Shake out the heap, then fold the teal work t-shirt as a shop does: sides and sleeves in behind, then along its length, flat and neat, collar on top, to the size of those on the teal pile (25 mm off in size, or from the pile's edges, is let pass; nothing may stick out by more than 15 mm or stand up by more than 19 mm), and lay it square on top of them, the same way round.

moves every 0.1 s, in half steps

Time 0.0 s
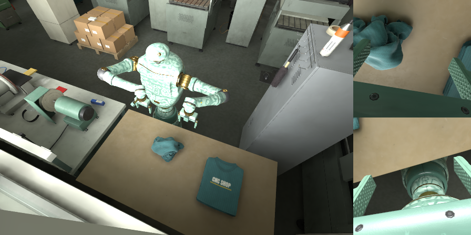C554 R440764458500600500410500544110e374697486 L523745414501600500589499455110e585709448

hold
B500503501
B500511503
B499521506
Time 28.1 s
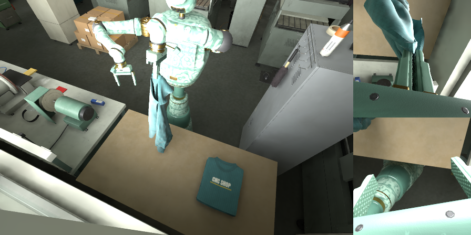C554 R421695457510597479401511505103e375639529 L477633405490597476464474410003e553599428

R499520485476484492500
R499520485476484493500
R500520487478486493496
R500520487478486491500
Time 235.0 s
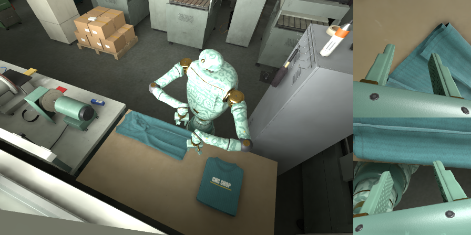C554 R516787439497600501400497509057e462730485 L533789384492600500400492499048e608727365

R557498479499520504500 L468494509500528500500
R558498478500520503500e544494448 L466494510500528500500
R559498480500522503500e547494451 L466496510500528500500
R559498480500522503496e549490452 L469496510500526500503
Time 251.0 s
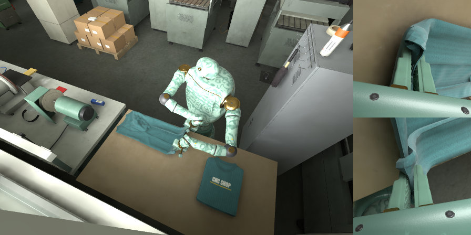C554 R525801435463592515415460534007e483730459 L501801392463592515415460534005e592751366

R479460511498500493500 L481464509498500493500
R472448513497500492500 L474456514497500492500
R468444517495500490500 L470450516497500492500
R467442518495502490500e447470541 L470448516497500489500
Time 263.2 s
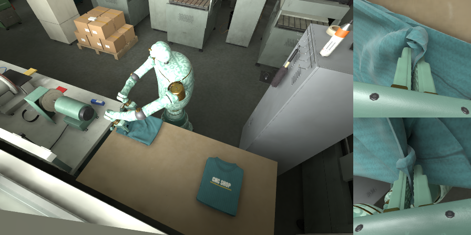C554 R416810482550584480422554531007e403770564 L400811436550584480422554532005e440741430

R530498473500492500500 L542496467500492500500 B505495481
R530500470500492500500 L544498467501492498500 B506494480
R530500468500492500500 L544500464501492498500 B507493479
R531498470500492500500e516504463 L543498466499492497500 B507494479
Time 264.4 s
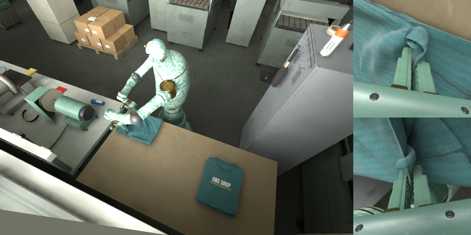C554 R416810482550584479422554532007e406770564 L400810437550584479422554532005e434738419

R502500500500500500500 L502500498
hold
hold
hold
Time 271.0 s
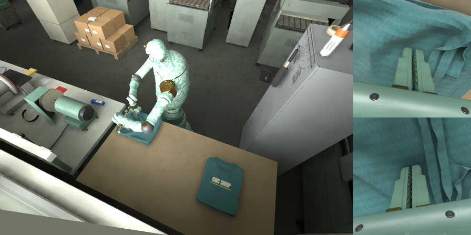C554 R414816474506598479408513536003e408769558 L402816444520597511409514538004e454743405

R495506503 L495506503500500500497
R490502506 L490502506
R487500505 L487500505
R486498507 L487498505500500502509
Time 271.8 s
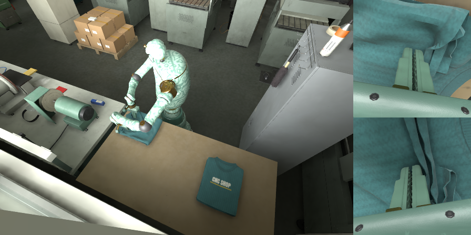C554 R409816476506598479408514536003e407769560 L397817446519598511409514539003e450745407

R489494506 L487494505
R487488505 L486490507
R482488508 L484488509
R477490509 L479490510
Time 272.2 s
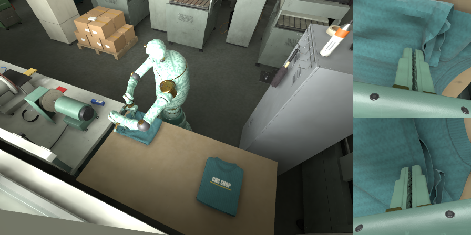C554 R405814478506598479408513536003e405768561 L393815447519598511409513539003e447744409

R475496511 L475496511
R473500512 L473500512
R473502512 L473500512
R475500511 L475500511500500500500
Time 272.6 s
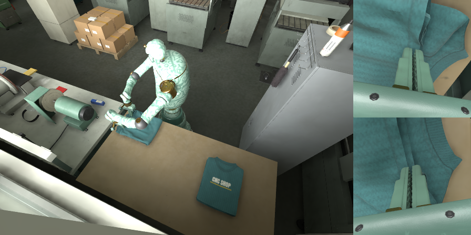C554 R399815480506598479408513536003e404767563 L387815450519598511409514538003e442745413

R486492509 L485494505
R494484507 L492484500
R500470508 L495470495
R501460513500500500511 L494458490500500500511
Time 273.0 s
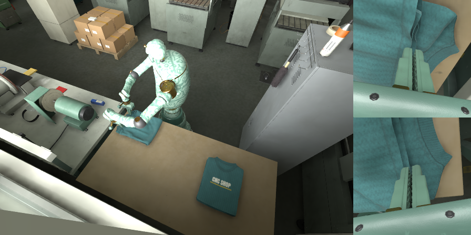C554 R398810482506598479408513536003e402765565 L385810449519598511409514539003e440743414

R507454516504500501500 L493452486502498502500
R512452519507500504526 L496452483503498507517
R521454517511500506500 L502452474504500511500e526472473
R529458517512500509514 L509456467506500511515
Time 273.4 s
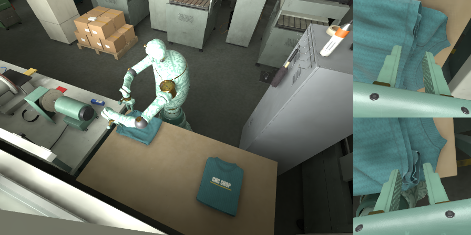C554 R400801485503599483407509537031e398759566 L384801445514598512408509538031e443738410

R536462514512500509500 L516462467506498511500
R536468512511500506505 L518468465504498509505
R529476508509500504500 L514476472503500507500
R521486507505500503500 L510486484501500504500
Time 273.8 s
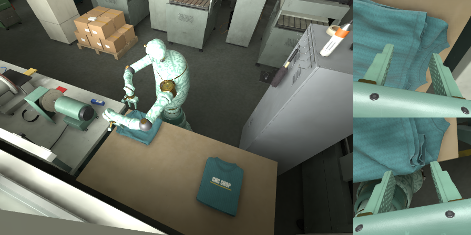C554 R408794488497600491407500537050e395751564 L388794438507598516407500538051e452734404

L506494493
R503498503
hold
hold
R506504499500500498496e505510497
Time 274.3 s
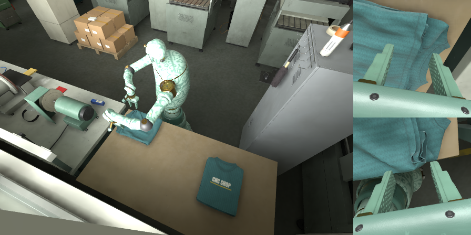C554 R408793488497600492407500537050e395750563 L388794437506598516407500537051e453734403

R513508499501500496482
R522516495499500494500
R528522494498500491483
R532530493496500489500
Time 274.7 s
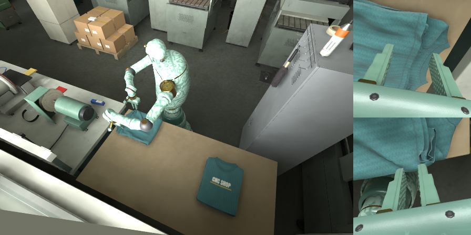C554 R412797487501600491407505537015e397754562 L388794437506598516407500537051e453734403

R530536494496500489491
R523540497496498489500
R515540497496498491500
R506542499497500495500
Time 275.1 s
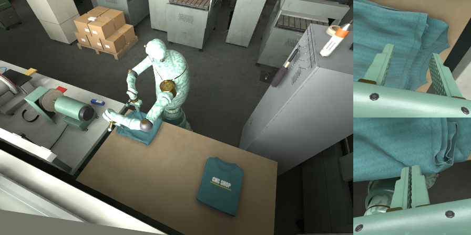C554 R417805486509599489408513536002e400761563 L388793437506598516407500537051e453734403

R502544500e519534506
R500542502e520532504
R500536500500500500500
R502526500
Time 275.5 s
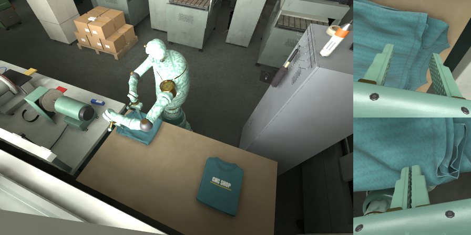C554 R417815486510599488408514536002e404768565 L388793437506598516407500537051e453734403

R500514502
R495506503
R491502504
R486500507
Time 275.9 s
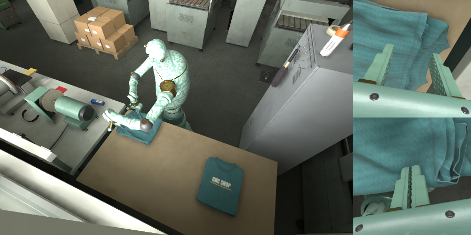C554 R417817487510599488408514536002e405769565 L388793437506598516407500537051e453734403

R484498507
R486498507
R486498507
R484494507
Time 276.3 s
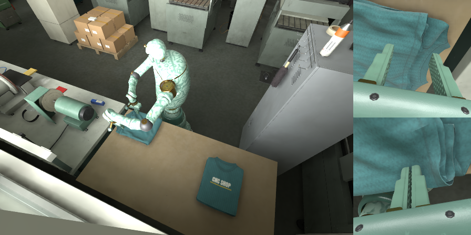C554 R413817488510599488408514536002e404768567 L388794437506598516407500537051e453734403

R482492508
R479494510
R477498509
R477500509 L500500500500502500500
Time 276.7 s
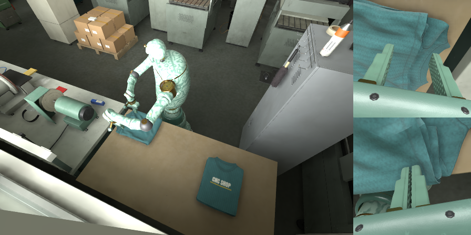C554 R409816490510599488408514536002e402767569 L388793437506598516407500537051e453734403

R477500511 L500500500502506500500
R475500511 L500500500502512502500
R475502511 L500502500501518504500
R477500509 L500502498503522505500
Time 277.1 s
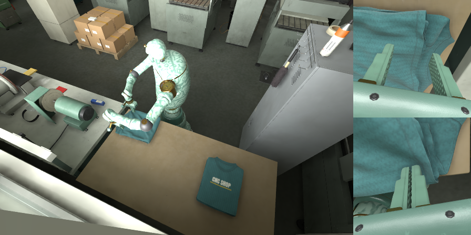C554 R403816492510599488408514536002e401767571 L388794437506598516411498545051e453735403

R480498508 L500502498503524505500
R488488508 L498502498503524505500
R495476505 L498504500503524505500
R497460503500498500500 L500504500501524504500
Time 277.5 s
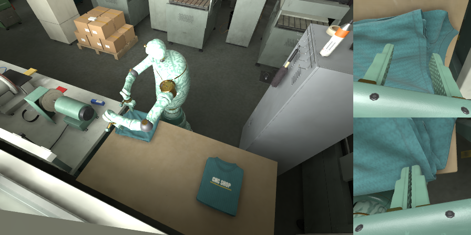C554 R400813493510599488408514536002e399765572 L387795437506598518421494561051e453736403

R499452504500494502506 L500502498501526504497
R501464504499484504500 L500502498503526505500
R501480504498472508504e498496500 L500502498503524505500
R501488504498468508500e500502498 L500502498503524505500
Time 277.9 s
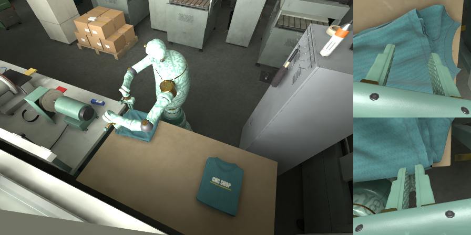C554 R400806494508599488404511525010e397761573 L387795436506598518434490575048e453738404

R501488504498468508503 L500502498503524505500
R501488504498466510500 L498504500503524505500
R503490503500466510504 L498502500503524505500
R503492503500468510500 L500502498503526505500
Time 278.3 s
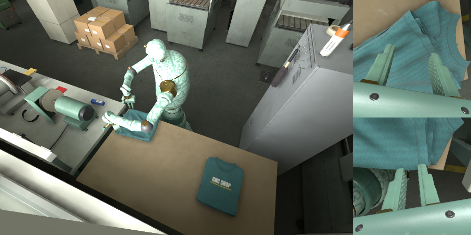C554 R400804495504599489400504500017e396761573 L387796436506598520450486585048e453739404

R503492503498468510503 L500502498503526505500
R503492503498466508500 L500504498503524505500
R503492503498466508504 L500502500501524504500
R504492501498468510500e503508503 L500502500501524504500
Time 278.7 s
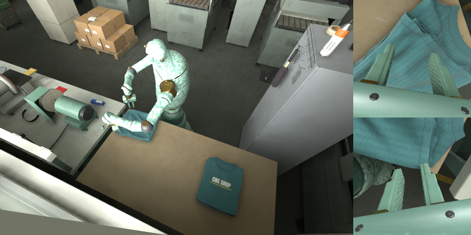C554 R401802496501599488403498477024e396761574 L387797436507598521465483592048e453740404

R506494501498468510503e506510501 L500502500503524505500
R508494502498468508500 L500504498503526505500
R508496500498468508504 L500504498503526507500
R508496500498466510500 L498502498503524507500
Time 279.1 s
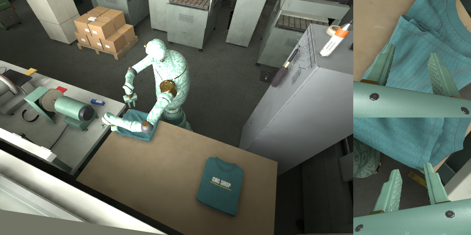C554 R402801496497599486413490452031e397762574 L386798435507598521487480597048e453742405

R509496498498466510503 L500502498503524505500
R511496498498468508500 L500502498503524503500
R513496499498468508504 L500502498503524505500
R513498497498468510500 L500502500503524505500
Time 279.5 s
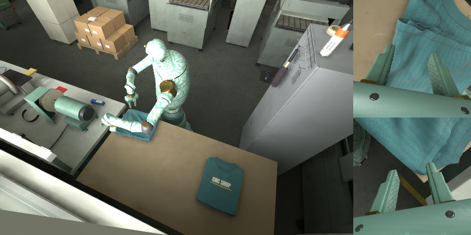C554 R404800495494598483429484431038e398763575 L386799435508597522506477597048e453743405

R513498497498468510503e509512498 L500502498503526505500
R515498495498466508500e509514498 L498504498503526505500
R516498493498468508503e507510497 L500504498501524504497e498498502
R516498493498470508500e507508497 L500502500501522504500
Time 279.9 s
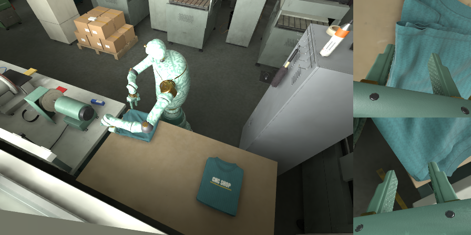C554 R407800494492598480450479416044e399766574 L386800434509597522526476594046e453744406

R515498495498474508500 L500500500503518505500
R511500498499482506500 L500502500502512502500
R509500498500490502500 L500500500500508502500
hold
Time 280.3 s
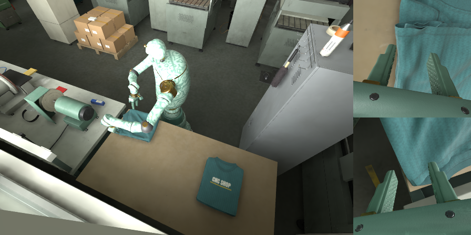C554 R409800493491597478463476410044e400767574 L386800434509597522536476590045e452744406

hold
R500498500500500502500
hold
R500500502500500500500
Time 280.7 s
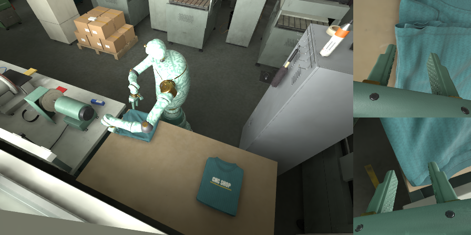C554 R410800493491597478464476410044e400767574 L386800434509597522536476590045e452744406

hold
R496500501500498500500 L500500500
R489500504500496500500 L500502500500496500500
R480502506500494500500 L498504502500492500500
